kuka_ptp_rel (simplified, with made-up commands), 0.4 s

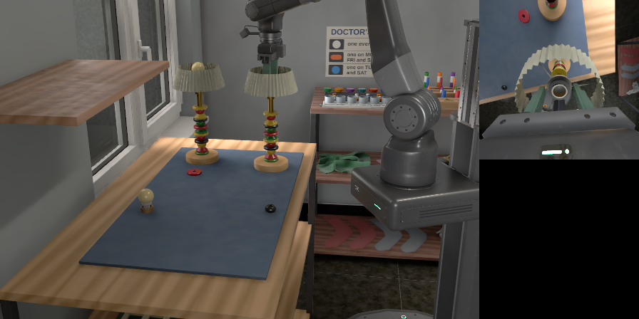R joints 49 27 82 0 71 166, 321 -405 293, 0 0 -100, -57 -82 0, 55. Torso joints 454. Base. Camera 838 1338 699, -22 -91 -34, -97 24 -2

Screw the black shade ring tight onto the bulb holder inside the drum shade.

PTP_REL {A1 -0.09, A2 -0.26, A3 -0.40, A4 -0.16, A5 0.64, A6 -16.91}
